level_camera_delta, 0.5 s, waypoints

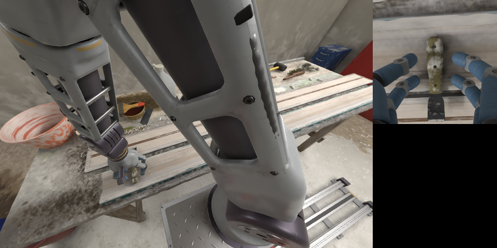R -218 514 194, 0 100 0, -95 0 -32, 48, tips 18 -32 147, 18 32 147, -18 32 147, -18 -31 147. Base. Camera 560, 0 75 66, 100 0 0

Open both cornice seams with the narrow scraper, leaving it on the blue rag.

R500502500500500500485t500508500i500492500m500492500r500507500
